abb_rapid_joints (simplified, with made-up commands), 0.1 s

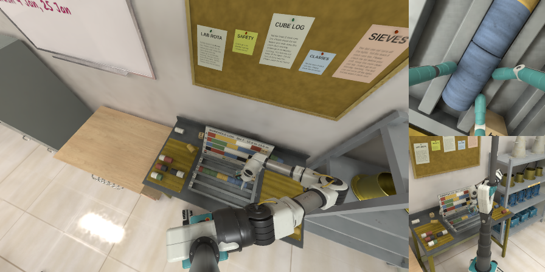R joints 36 80 -72 119 -115 64 -108, 281 -335 38, -2 2 -100, 87 -50 -3, 47, tips 0 -36 199, 20 18 198, -20 18 198. Torso joints 510. Base. Head -10 59. Camera 41 -24 1191, 50 -8 -86, -17 -99 -1
MoveAbsJ [36.2,80.5,-72.5,118.7,-114.9,63.8,-107.5], v10, fine, tool0;
g_MoveTo 47.2;
Set_thumb [0.0,-36.2,198.9];
Set_index [20.4,17.7,197.8];
Set_middle [-20.3,17.6,197.6];
Set_torso [509.8];
Set_base [0.0,0.0,0.0];
Set_head [-9.6,59.1];

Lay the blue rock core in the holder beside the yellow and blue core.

MoveAbsJ [36.2,80.5,-72.4,118.9,-114.8,63.9,-107.5], v20, fine, tool0;
g_MoveTo 79.7;
Set_thumb [0.0,-46.2,199.9];
Set_index [42.4,22.7,199.8];
Set_middle [-42.3,23.6,199.6];
Set_base [0.0,0.1,0.0];
